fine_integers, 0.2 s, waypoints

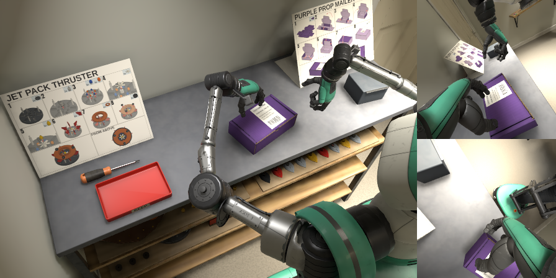R 574 -127 155, 67 26 -70, -65 -25 -72, 64, tips 15 10 124, 24 86 125, 6 92 125, -10 40 66, -21 39 60. L 587 99 160, -4 -15 -99, -32 94 -13, 57, tips 15 -11 125, 24 -83 126, 6 -82 125, -10 -40 65, -21 -39 59. Base. Camera -104 555 1035, 56 -24 -79, -39 -92 1
57361,-12651,15496,-19981,13660,-5799,6368,1478,1015,12418,2403,8596,12547,627,9172,12490,-1005,4032,6604,-2113,3878,5953,58674,9941,15970,4997,-30273,2193,5710,1476,-1057,12485,2425,-8293,12583,633,-8241,12540,-977,-4037,6469,-2150,-3913,5851,0,0,0

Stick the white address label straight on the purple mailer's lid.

55551,-17423,18027,-20019,13725,-5780,6078,1481,917,12405,2404,8485,12551,650,8501,12501,-1011,4032,6612,-2103,3952,5867,52606,15710,18815,4947,-30190,2198,6028,1478,-905,12473,2338,-8470,12555,604,-8473,12498,-977,-4057,6595,-2101,-3944,5842,47,-24,-1
